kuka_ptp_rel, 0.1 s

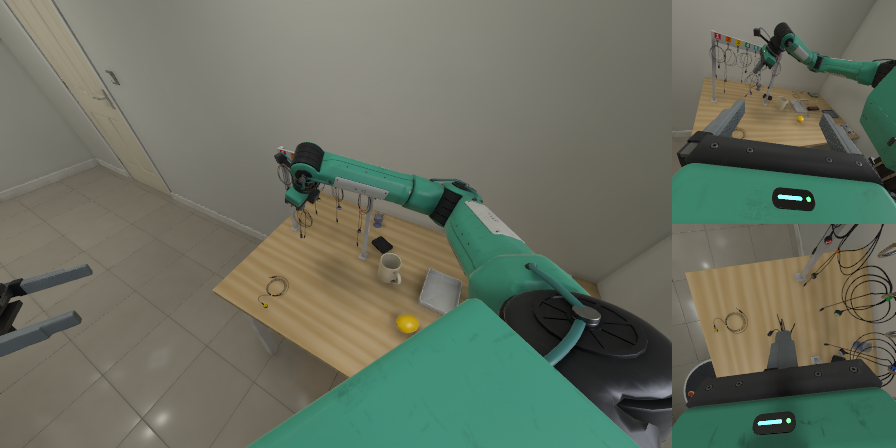R joints 67 41 -63 104 -124 90 21, 664 -208 332, 41 1 -91, 50 -84 21, 0. L joints 14 57 -3 121 130 -62 137, 474 230 466, 13 -98 -15, -97 -16 18, 110. Torso joints 766. Base. Head -29 44. Camera 128 -39 782, 63 -35 -69, -48 -88 0

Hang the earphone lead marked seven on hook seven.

R: PTP_REL {A1 0.77, A2 2.08, A3 0.82, A4 2.38, A5 1.10, A6 1.76, A7 0.32}
